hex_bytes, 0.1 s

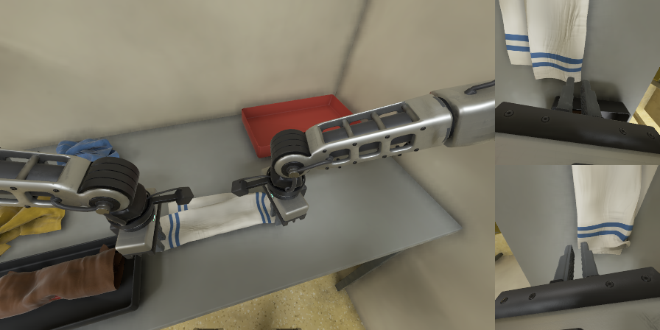R 69 447 235, 1 100 1, -36 0 93, 13. L -189 447 175, 0 100 0, 15 0 -99, 13. Base. Head 0 49. Camera 486, 0 75 66, 100 0 0

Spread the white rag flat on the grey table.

8028037F37F97FE77CE1B8037F27E980280387FE1B800800800800800
